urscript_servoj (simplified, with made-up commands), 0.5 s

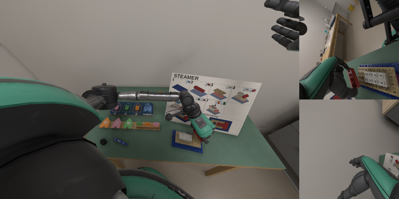R joints 71 44 -51 124 -162 61 -16, 553 -37 534, 58 80 15, 80 -53 -28, 96, tips 15 -12 123, 21 106 124, 4 106 125, -13 107 122, -28 104 102. L joints 54 36 -71 104 85 -58 -75, 394 -28 93, 30 -20 -93, 54 84 -1, 40, tips 14 -7 124, 15 -80 125, 7 -45 63, -10 -43 56, -22 -42 50. Torso joints 302. Base. Head 34 44. Camera 97 46 578, 55 40 -73, 56 -83 -4
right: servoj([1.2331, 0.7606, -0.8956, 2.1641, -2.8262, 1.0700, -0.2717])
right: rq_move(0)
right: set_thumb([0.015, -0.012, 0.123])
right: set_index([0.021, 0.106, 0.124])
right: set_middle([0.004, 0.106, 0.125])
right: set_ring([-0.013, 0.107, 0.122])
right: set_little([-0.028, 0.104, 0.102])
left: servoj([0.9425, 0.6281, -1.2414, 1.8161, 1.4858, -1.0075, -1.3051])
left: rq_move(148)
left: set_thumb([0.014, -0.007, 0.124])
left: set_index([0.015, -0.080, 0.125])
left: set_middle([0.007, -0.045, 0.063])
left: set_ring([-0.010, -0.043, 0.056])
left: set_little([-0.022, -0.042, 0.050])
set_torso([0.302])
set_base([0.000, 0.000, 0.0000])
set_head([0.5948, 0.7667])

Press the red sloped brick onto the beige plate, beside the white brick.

right: servoj([1.2329, 0.7610, -0.8955, 2.1639, -2.8259, 1.0691, -0.2719])
left: servoj([1.0160, 0.4843, -1.2535, 1.5928, 1.6858, -1.2906, -1.6920])
left: rq_move(188)
left: set_thumb([0.015, -0.031, 0.122])
left: set_index([0.018, -0.057, 0.121])
left: set_middle([0.007, -0.046, 0.063])
left: set_ring([-0.011, -0.042, 0.056])
set_base([0.000, 0.000, 0.0001])
